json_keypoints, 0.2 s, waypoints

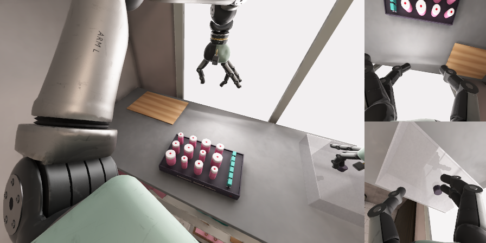R 659 -239 131, 16 -4 -99, 55 83 5, 72, tips 0 -51 145, 23 39 147, 0 39 147, -23 101 130. L 607 306 301, 0 0 -100, -38 93 0, 60, tips 0 39 145, 23 -102 129, 0 -38 147, -23 -103 129. Base. Head 40 44. Camera 119 53 589, 55 47 -69, 65 -76 0
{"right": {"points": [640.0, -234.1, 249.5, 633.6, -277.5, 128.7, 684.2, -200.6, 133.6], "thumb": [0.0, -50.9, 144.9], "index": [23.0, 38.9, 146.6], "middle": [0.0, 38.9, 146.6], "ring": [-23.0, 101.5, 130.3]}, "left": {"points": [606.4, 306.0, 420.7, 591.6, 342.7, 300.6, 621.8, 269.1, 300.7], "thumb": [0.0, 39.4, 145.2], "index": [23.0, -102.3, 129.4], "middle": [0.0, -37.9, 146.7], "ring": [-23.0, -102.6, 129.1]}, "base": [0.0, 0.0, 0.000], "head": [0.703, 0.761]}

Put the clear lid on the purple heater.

{"right": {"points": [680.5, -226.8, 243.7, 679.7, -263.2, 123.7, 727.2, -208.0, 128.9], "thumb": [0.0, -40.9, 144.9], "index": [23.0, 26.9, 146.6], "middle": [0.0, 26.9, 146.6], "ring": [-23.0, 103.1, 129.2]}, "left": {"points": [606.3, 306.0, 420.7, 591.2, 343.1, 300.7, 621.7, 268.8, 300.8], "thumb": [0.0, 39.8, 145.2], "index": [23.0, -102.5, 129.2], "middle": [0.0, -38.0, 146.7], "ring": [-23.0, -102.5, 129.1]}}
